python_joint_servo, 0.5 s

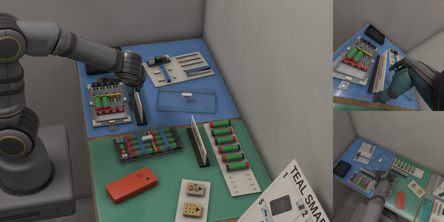R joints 10 -3 20 127 48 44 -89, 381 161 102, 0 1 -100, 38 92 1, 49, tips 13 -3 104, 13 81 105, 5 37 62. Torso joints 472. Base. Camera 223 -973 1043, 16 74 -66, 98 -21 1
arm.servo_j([0.170, -0.047, 0.354, 2.215, 0.846, 0.776, -1.555])
arm.gripper.move(0.049)
arm.move_thumb(0.013, -0.003, 0.104)
arm.move_index(0.013, 0.081, 0.105)
arm.move_middle(0.005, 0.037, 0.062)
torso.move(0.472)
base.move(0.000, 0.000, 0.000)

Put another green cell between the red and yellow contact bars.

arm.servo_j([0.264, 0.119, 0.237, 2.046, 0.744, 0.616, -1.298])
arm.gripper.move(0.050)
arm.move_middle(0.005, 0.037, 0.063)
